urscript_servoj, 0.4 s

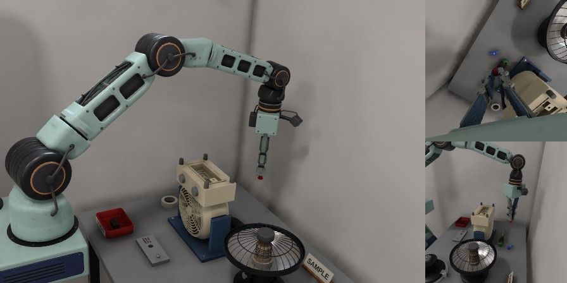R joints -10 49 -9 60 7 72 40, 657 68 217, -1 1 -100, -62 -79 0, 11. Torso joints 349. Base. Camera -111 -945 841, 47 79 -40, 87 -48 7
servoj([-0.1812, 0.8493, -0.1521, 1.0550, 0.1268, 1.2597, 0.7030])
rq_move(235)
set_torso([0.349])
set_base([0.000, 0.000, 0.0000])

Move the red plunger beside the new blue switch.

servoj([-0.1614, 1.0099, -0.1577, 1.0507, 0.1541, 1.0928, 0.7552])
rq_move(240)
